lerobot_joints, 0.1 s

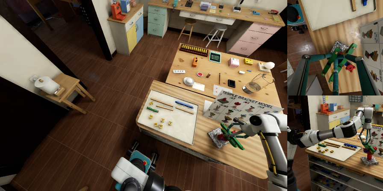R joints 135 62 -111 91 108 -102 65, 597 -457 184, -9 1 -100, 79 -61 -8, 10, tips 0 -19 199, 6 6 197, -4 5 198. Torso joints 193. Base. Camera 219 23 933, 41 25 -88, 50 -87 -1
{"j1.pos": 135.4, "j2.pos": 62.1, "j3.pos": -111.4, "j4.pos": 90.9, "j5.pos": 107.9, "j6.pos": -102.3, "j7.pos": 64.9, "grip.pos": 6, "thumb_x.pos": 0.0, "thumb_y.pos": -18.9, "thumb_z.pos": 198.9, "index_x.pos": 5.9, "index_y.pos": 5.5, "index_z.pos": 197.2, "middle_x.pos": -4.2, "middle_y.pos": 5.5, "middle_z.pos": 197.9, "t1.pos": 193.3, "forward.pos": 0.0, "left.pos": 0.0, "turn_left.pos": 0.0}

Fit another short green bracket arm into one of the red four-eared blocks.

{"j1.pos": 134.7, "j2.pos": 62.5, "j3.pos": -111.5, "j4.pos": 91.5, "j5.pos": 107.4, "j6.pos": -101.5, "j7.pos": 65.1, "grip.pos": 0, "thumb_x.pos": 0.0, "thumb_y.pos": -9.5, "thumb_z.pos": 196.8, "index_x.pos": 0.6, "index_y.pos": 0.4, "index_z.pos": 194.5, "middle_x.pos": 2.4, "middle_y.pos": -1.6, "middle_z.pos": 194.8, "t1.pos": 193.4, "forward.pos": 0.1, "left.pos": 0.1, "turn_left.pos": 0.0}
